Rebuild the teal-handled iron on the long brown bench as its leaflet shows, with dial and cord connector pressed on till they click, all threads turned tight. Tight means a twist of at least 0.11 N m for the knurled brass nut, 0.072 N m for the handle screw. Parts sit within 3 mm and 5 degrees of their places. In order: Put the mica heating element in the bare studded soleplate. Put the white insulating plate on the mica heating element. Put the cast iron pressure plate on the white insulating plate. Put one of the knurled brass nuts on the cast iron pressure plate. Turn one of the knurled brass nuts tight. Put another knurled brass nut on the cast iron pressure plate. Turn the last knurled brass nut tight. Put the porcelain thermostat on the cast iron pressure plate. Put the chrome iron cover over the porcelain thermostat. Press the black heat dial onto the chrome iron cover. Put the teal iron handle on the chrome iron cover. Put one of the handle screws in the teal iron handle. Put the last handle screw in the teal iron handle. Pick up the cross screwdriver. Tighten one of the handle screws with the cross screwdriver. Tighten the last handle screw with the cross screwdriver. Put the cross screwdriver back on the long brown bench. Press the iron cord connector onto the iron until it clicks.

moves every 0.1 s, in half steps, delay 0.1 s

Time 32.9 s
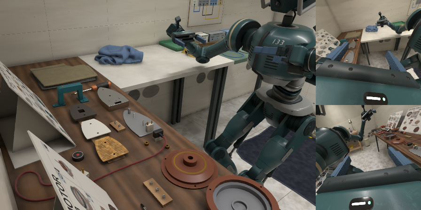C528 R546576555545508411411505455110e572616638 L585554449440518578577538551110e660606413

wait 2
L496504503499500496500
L489510506500498490500
L483516509499494484500e495490495
L478524512497492476500e491486494
L474530513496490470500e490478490
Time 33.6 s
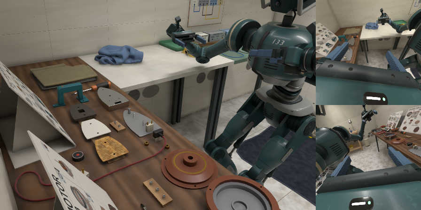C528 R546576555545507411411505455110e572616638 L583557450440524576579531553110e660605412

L470536514495488466500e491472487
L468544512495482462500e492474489
L467550510494476458500
L471556506494472458500
L471560498492468457500
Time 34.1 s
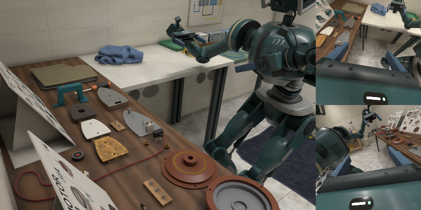C528 R546576555545507411411505455110e572615638 L574569454441548565576506565110e657598409

L475562489492462459500e498460488
L480562481490456461500e504458489
L484562472491452463500e504458491
L489562465490450467500e507458493
L495560456490446471500e511460494
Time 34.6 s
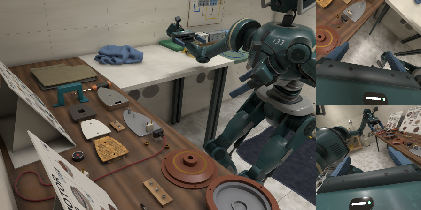C528 R546576555545507411411505455110e572615638 L568586449444574537544489589110e657588406

L501554451491446475500e515466493
L506550448490446480500e515468495
L510544447489446486500e518472497
L512538449490450490500e514470499
L515534450493454493500e518478498
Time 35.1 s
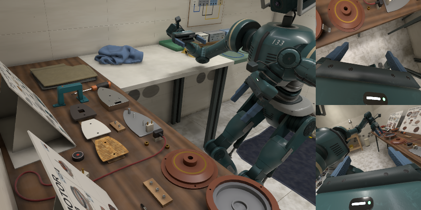C528 R546576555545508411411505455110e572616638 L569600436450586502493494600110e661578405

L515528452493458495500e518480498
L516524456493462497500e516486499
L515518464494466501500e511488502
L515516471496472501500e512492500
L510512478498480500500e506494501
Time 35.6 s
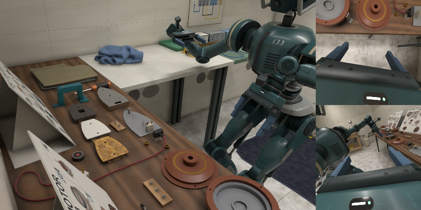C528 R546576555545507411411505455110e572616638 L573606425454587482461499592110e665573405

L507508484498486500500e504494499
L504504491498492500500
hold
hold
L500500500
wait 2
R498500498
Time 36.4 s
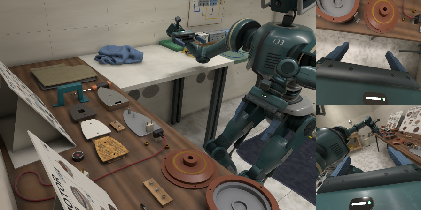C528 R546576555545507411411505455110e572616638 L574608421457587475450500587110e666572405

R493502495500500498500
R486504489499500496500
R478506482499500494500e484508481
R471510475499500494500e479510474
R465514466500500492500e473508469
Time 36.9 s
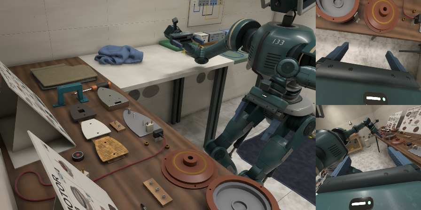C528 R543577552545506411411507455110e570616636 L574608421457587475450500587110e666572405

R459516457500500490500e469506465
R457518449502500489500e464504460
R457520439506498491500
R459524427509498492500
R461526416511496492500e452488444
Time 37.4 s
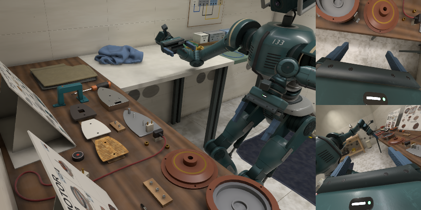C528 R532581540547504412413515454110e560617625 L574608421457587475450500587110e666572405

R466528409515496493500e448476443
R469532404520496498500e447470439
R472534401525496501500e448462435
R477536403527496505500e450454434
R478538407530498508500e453446436
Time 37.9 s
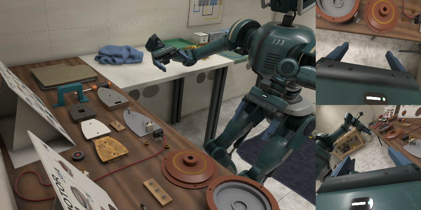C528 R523590512552518416416527453110e546611608 L574608421457587475450500587110e666572405

R477538413533500514500e457438437
R473536424536502517500e461430438
R467534437537504521500e468426443
R460530453536506526500e475428448
R454522464534508528500e483428452
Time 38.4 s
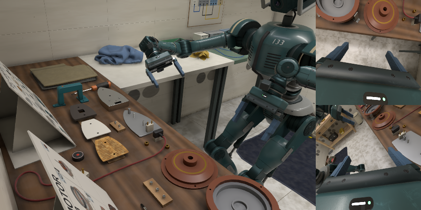C528 R515600492546551427411527463110e535594591 L574608421457587475450500587110e666572405

R451514477532510528500e486426458
R446506486530512529500e493432467
R444498497528512527500e498438470
R447492502523510524500e499444472
R450488506519510523500e502446477
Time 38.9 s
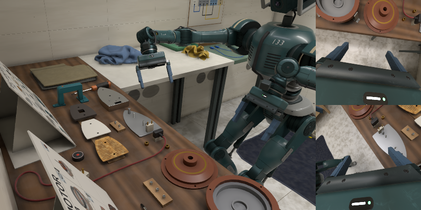C528 R503602487526576441404514476110e532575579 L574608421457587475450500587110e666572405

R459488508516510519500
R467488509511508516500
R477490507508506511500
hold
R498498500500500502500
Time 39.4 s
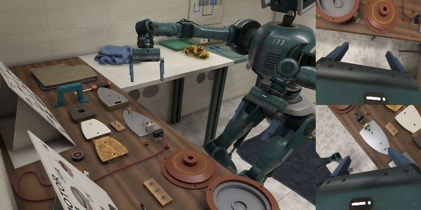C528 R492599489508587450401500485110e533566575 L574608421457587475450500587110e666572405

hold
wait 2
R500498500 L500498500
R500486500e500480500 L500486500e502486500
R500468500e500462500 L500468500e502468500
R500454500e500454498 L502456500e500458500
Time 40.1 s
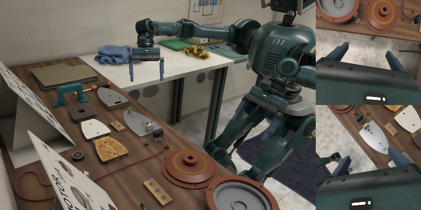C528 R492598489508587450401500485110e533564575 L574607421457587475450500587110e666571405

R500454500e499458496 L502454500e500460500
R500460500e500460498 L500458500e500460500
R500472500e498468500 L500472500e500466500
Le500482500
hold
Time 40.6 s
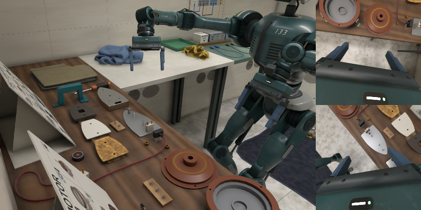C528 R492587489508586450401500485110e533553575 L575596421457587475450500587110e666560405

hold
hold
hold
B501499501
B507496508
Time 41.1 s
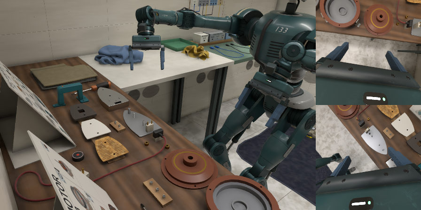C528 R492586489508586450401500485110e533553575 L575596421457587475450500587110e667560405

B517490520
B529484534
B539479546
B547475555
B553472561
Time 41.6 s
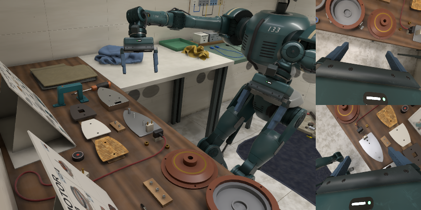C528 R486586479511586451403500478110e517552565 L573596417459587472444500583110e666560408

B556471564
B556471565
B552472562
B547475555
B540479547
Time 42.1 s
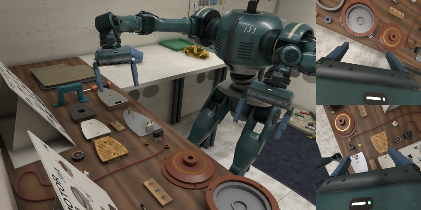C528 R470587439524586456412500453110e482552534 L571596402467587463425500566110e663560417

L500500500 B530484535
B519489523
hold
hold
hold
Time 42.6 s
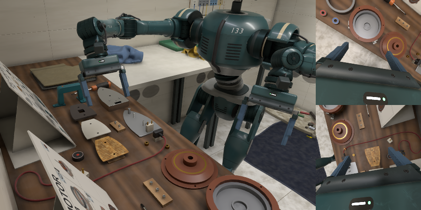C528 R467587420529587459418500443110e467552516 L571596395472587459418500557110e661560420

hold
hold
hold
hold
R500512500
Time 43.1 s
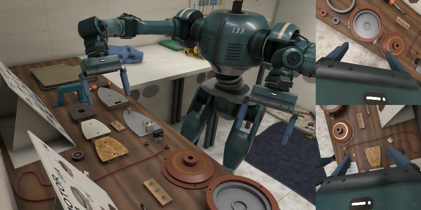C528 R467586421528586458417500444110e468552516 L571596395472587459418500557110e661560420

R500528500
R502552500
R502570500
R502586500
R502592500
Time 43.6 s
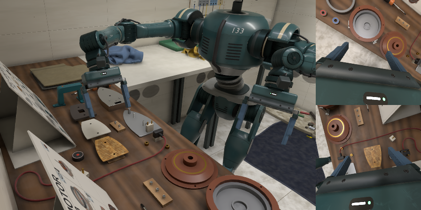C528 R467599421528586458417500444110e467558517 L571596395472587459418500557110e661560420

R502582500
R502560498
R502536498500500502500
R500520500
R500508500
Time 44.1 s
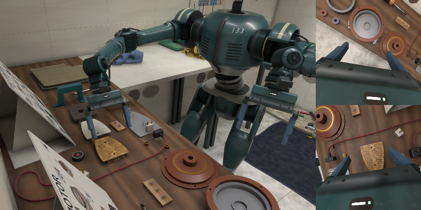C528 R468616420528587459418500443110e467567517 L571596395472587459418500557110e661560420

hold
hold
hold
R500506498500498500496
R501516494
R503530485
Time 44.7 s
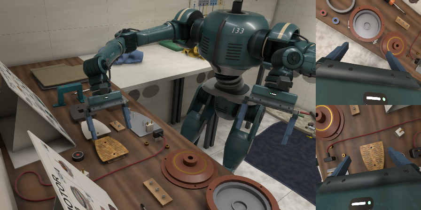C528 R468616420528587459418499443109e467567517 L571596395472587459418500557110e661560420

R504540479
R506546478
R506548480
R503542485500500500500
R500532492
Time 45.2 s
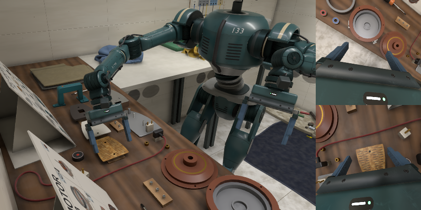C528 R469627415529587459418500443106e473573510 L571596395472587459418500557110e661560420

R501520496
R500510498
R500506500500500500500
hold
hold
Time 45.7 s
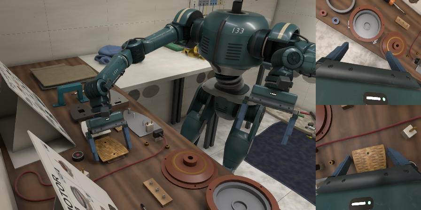C528 R469632414529587459418500443106e476575508 L571596395472587459418500557110e661560420

R500500500500500500482
hold
hold
hold
hold
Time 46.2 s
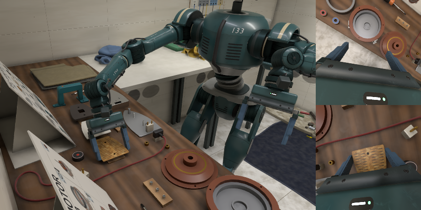C528 R469633414529587459418500442092e476575508 L571596395472587459418500557110e661560420

hold
R500500500500500500494
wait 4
R500490500
R500480500
R500462502
R504450507
R512444522
R522448540
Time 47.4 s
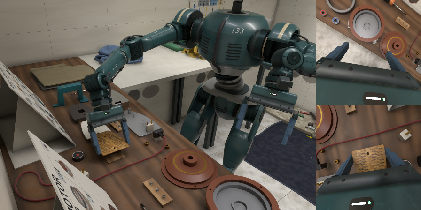C528 R469627414529587459418500443092e473572510 L571596395472587459418500557110e661560420

R536464560
R548480578
R554492589
R557496595e464488587
R560500596502498500500e471484583
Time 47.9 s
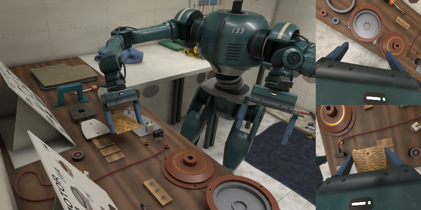C528 R479617430528587458418499443092e460567530 L571596395472587459418500557110e661560420

R560500598
R558500597
R557500595
R554504589
R548508580500498500500
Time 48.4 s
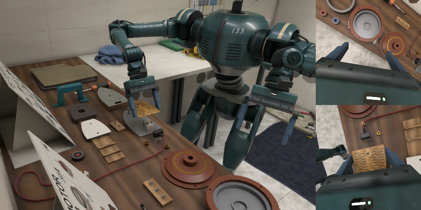C528 R496617458528587459418499442092e455565552 L571596395472587459418500557110e661560420

R536510560
R525510542
R514510522
R505510507
R500506502
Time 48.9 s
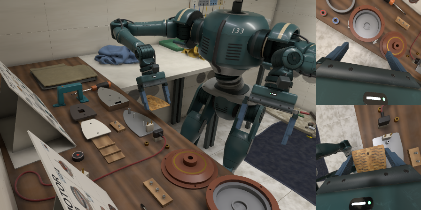C528 R505619473529586459419499442092e455566563 L571596395472587459418500557110e661560420

R500502500
R500500500
hold
hold
R493502495
R486502489
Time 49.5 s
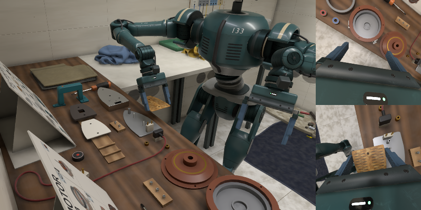C528 R505620473529586459419499442092e455566563 L571596395472587459418500557110e661560420

R478504480
R468506474500498500500
R459510469
R457512466e500498480
R461514469500500500500
